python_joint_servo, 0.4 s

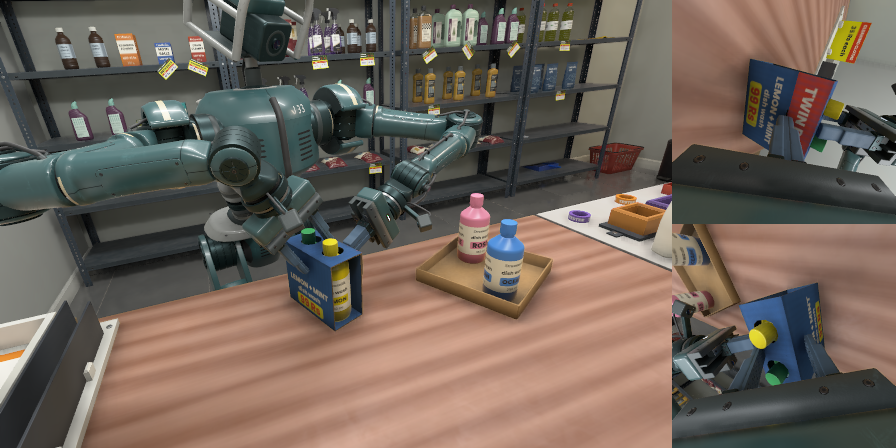R joints 94 48 -88 111 -69 68 -126, 412 -84 116, -6 50 -86, 9 -86 -51, 56. L joints 81 46 -96 118 102 -22 64, 403 -24 84, 11 -88 -47, 5 -46 88, 0. Torso joints 267. Base. Camera 871 -322 393, -78 48 -41, 55 84 -6
right.servo_j([1.636, 0.843, -1.540, 1.942, -1.197, 1.190, -2.198])
right.gripper.move(0.056)
left.servo_j([1.417, 0.801, -1.672, 2.064, 1.778, -0.385, 1.114])
left.gripper.move(0.000)
torso.move(0.267)
base.move(0.000, 0.000, 0.000)

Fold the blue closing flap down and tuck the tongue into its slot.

right.servo_j([1.643, 0.843, -1.539, 1.947, -1.201, 1.194, -2.190])
right.gripper.move(0.096)
left.servo_j([1.419, 0.803, -1.667, 2.068, 1.781, -0.389, 1.114])
